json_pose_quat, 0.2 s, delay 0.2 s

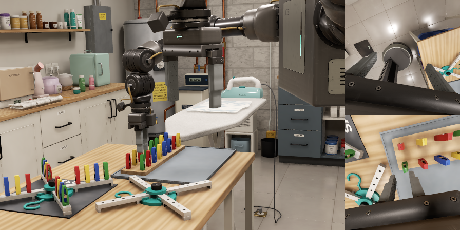R 539 -355 100, 0 1 -100, -32 -95 -1, 30. L 383 311 355, 0 0 -100, 60 -80 0, 110. Base. Camera 400 1124 469, 2 -98 -17, -100 -2 -3
{"right": {"position": [0.539, -0.355, 0.100], "rotation": [0.003, -0.987, 0.164, 0.001], "gripper": 0.030}, "left": {"position": [0.383, 0.311, 0.355], "rotation": [0.001, 0.949, 0.315, -0.001], "gripper": 0.110}, "base": [0.000, 0.000, 0.000]}

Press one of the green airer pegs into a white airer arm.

{"right": {"position": [0.542, -0.366, 0.099], "rotation": [-0.002, -0.984, 0.178, -0.001]}, "left": {"position": [0.383, 0.312, 0.355]}}
